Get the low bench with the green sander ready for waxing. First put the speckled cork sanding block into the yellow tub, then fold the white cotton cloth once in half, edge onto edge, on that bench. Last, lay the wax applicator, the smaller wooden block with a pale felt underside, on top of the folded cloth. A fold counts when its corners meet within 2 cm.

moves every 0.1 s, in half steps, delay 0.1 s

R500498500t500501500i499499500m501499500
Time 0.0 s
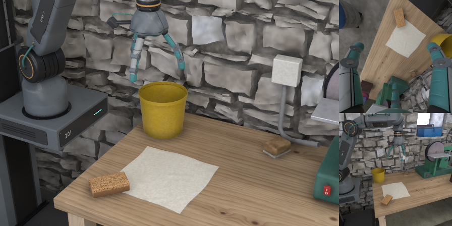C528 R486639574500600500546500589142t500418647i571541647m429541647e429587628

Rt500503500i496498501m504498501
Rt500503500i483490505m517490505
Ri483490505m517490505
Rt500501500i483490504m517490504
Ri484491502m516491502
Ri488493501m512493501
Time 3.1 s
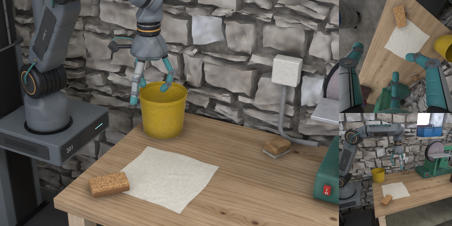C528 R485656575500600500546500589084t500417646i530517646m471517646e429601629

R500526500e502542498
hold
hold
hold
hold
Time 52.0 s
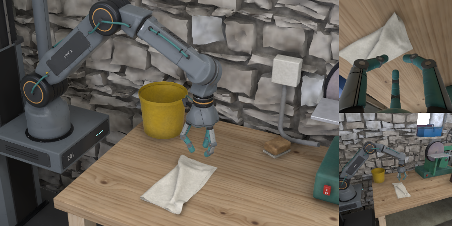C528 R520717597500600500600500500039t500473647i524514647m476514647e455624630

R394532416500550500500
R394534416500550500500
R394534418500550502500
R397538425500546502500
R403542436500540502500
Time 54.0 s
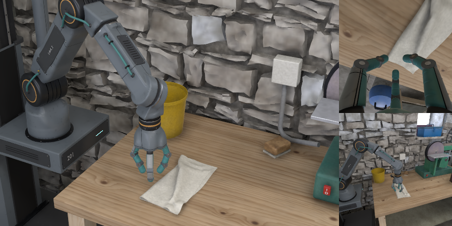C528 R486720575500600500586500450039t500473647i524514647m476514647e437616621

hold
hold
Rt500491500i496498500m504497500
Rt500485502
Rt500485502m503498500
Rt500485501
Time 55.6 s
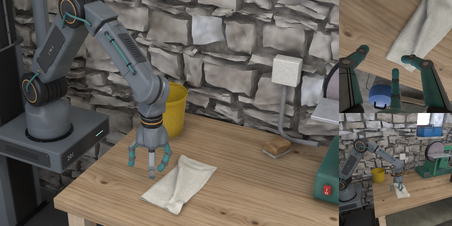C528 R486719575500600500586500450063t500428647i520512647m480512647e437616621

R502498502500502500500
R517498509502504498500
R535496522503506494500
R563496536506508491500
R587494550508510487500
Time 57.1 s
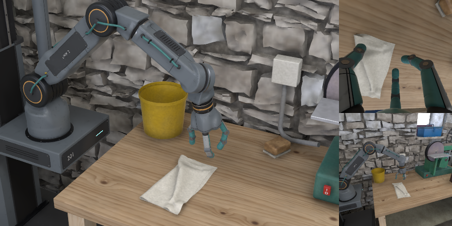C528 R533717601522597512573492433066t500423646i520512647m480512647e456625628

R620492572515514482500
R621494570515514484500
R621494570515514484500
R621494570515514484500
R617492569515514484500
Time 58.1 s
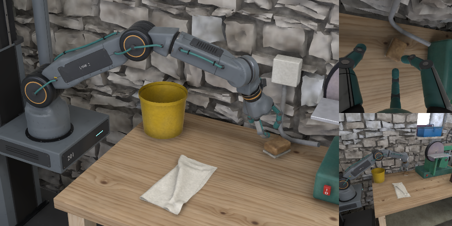C528 R578715627543587523558493419066t500423646i520512647m480512647e477646636

hold
hold
hold
hold
R510512489502500498500
R524530479502498498500
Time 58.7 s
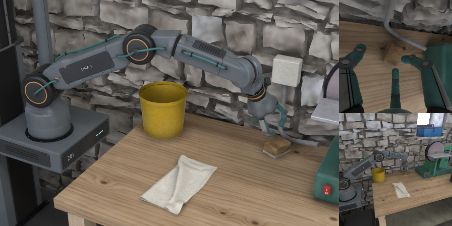C528 R581715629545586524558493419066t500423646i520512647m480512647e478649636

R537554469502496498500
R546566467503496496500
R540574476
R530572491
R517562505
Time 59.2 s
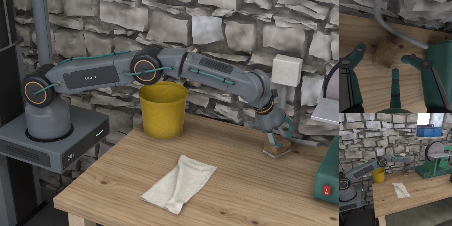C528 R587725624545585526559494420066t500423646i520512647m480512647e484666632

R508550511
R502532511
R499516506
hold
hold
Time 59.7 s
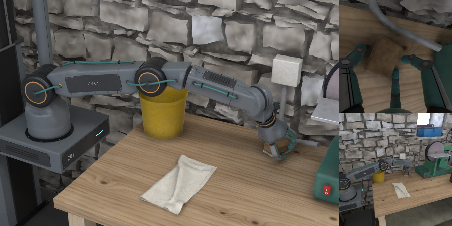C528 R590735625546585526559493420066t500423646i520512647m480512647e486673632

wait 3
R498496500
hold
hold
R498496500t500515503i495497500m505497500
Rt500517503
Rt500516503i495497500m505497500
R498496500t500511501i496498500m504498500
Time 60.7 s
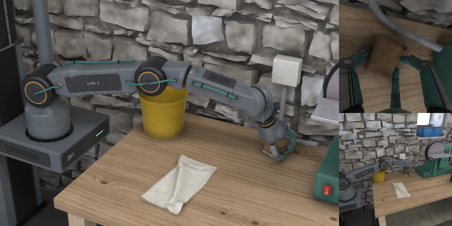C528 R590735626546585526559493420054t500434648i517510647m483510647e486673632

Rt500509500
Rt500508499i497498499m503498499
Rt500508499i496496498m504496499
Rt500510499i495493497m505494498
Rt500512499i495491496m505492497
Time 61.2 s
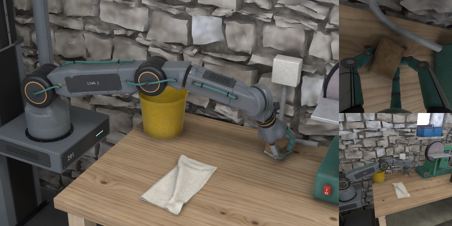C528 R590735626546585526559493420046t500443648i514510647m486510647e486673632

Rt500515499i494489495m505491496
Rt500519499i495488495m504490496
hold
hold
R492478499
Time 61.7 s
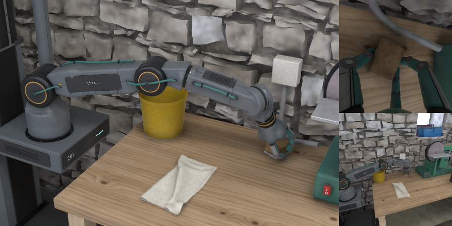C528 R590735626546585526559493420043t500443648i513509647m487509647e486673632

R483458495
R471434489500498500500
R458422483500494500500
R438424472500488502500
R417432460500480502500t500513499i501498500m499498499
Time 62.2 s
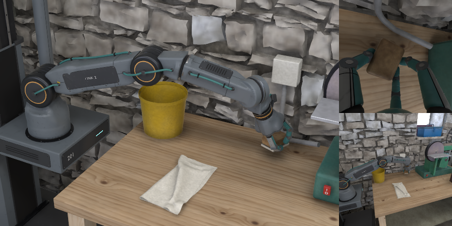C528 R586726624545585527560493420043t500443648i513509646m487509647e484664632

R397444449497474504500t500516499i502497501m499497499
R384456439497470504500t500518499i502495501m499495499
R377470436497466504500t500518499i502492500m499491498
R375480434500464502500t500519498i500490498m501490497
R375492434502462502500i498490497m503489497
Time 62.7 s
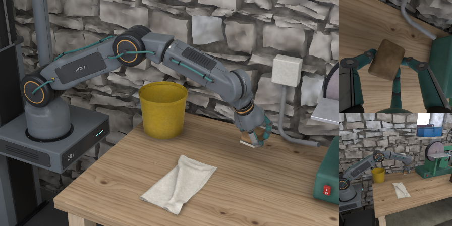C528 R565717614539586533574493433044t500446648i514512648m486512647e473646626

R375500434502462502500
R375510434502462502500
R375518434502464500500
R379524436502464500500
R386528439504466501500
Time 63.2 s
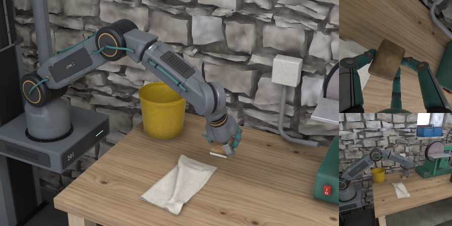C528 R541718601530586542588493453043t500446648i513512648m487512647e462638617

R405524450504472501500
R425520460502478500500
R453512476502486500500
R474506488
hold
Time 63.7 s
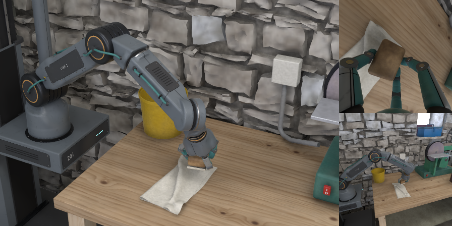C528 R525722593523585548594493467043t500446648i513512648m487512647e456637610

hold
hold
hold
R498516502
R498534502
R495548503
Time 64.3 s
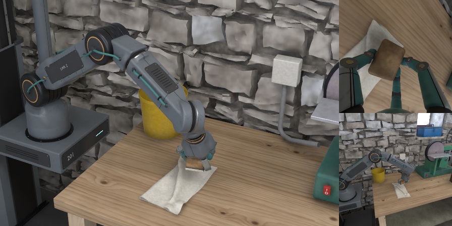C528 R524723592522585548595494468043t500446648i513512648m487512647e456638609

R496550501
R496544501
R498534500
R498522500
hold
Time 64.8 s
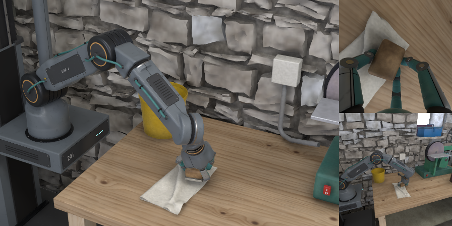C528 R524733593522585548595494468043t500446648i513512648m487512647e457641607

R498502502
hold
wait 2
Rt500486498i504502499m496502499
Rt500485498
Rt500485497i504503499
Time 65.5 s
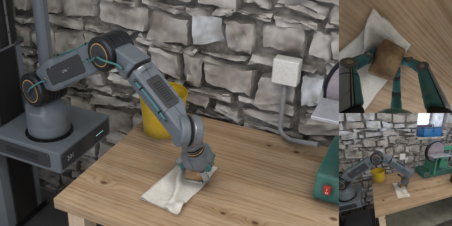C528 R523734593522585548595494468044t500444647i513512647m487511647e458642607

Rt500490498i506503500m494503500
Rt500497501i507502501m493503501
Rt500501502i507501501m493501501
Rt500504501
Rt500504501i502500500
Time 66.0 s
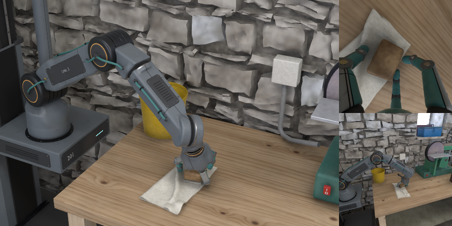C528 R523734593522585548595494468066t500429646i522515647m478515647e458642607

hold
hold
R498476498t500502500
R497450495
R491418493
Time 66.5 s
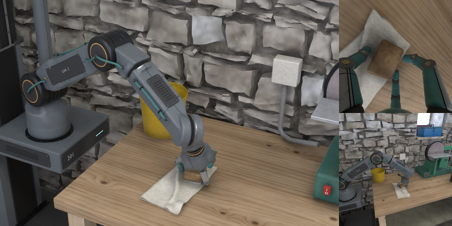C528 R523732593522585548595494468065t500434647i524515647m476514647e458642607

R483396489
R474376488
R461366488
R453362489
R449364492
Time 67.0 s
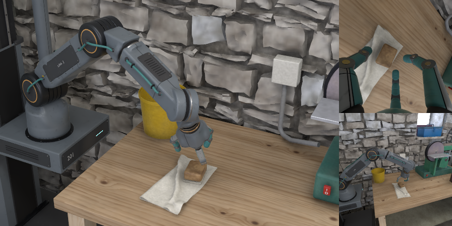C528 R519711590522585548595493468065t500435647i524515647m476514647e451633610

R455384493
R464410494
R478444497
R488470498
hold
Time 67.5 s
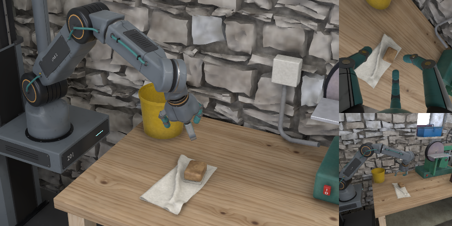C528 R512692589522585548595493468065t500435647i524515647m476514647e443624613

hold
hold
hold
hold
hold
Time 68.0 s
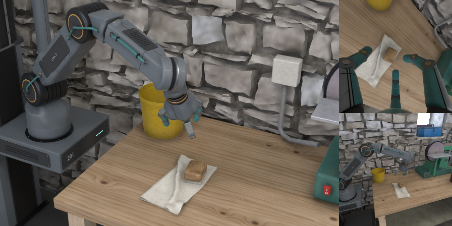C528 R512691589522585548595494468065t500435647i524515647m476514647e443624613

hold
R498500500
hold
hold
hold
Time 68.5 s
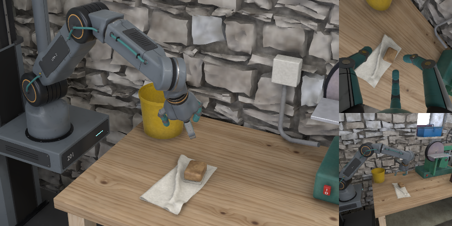C528 R512691589522585548595494468065t500435647i524515647m476514647e443624613

done
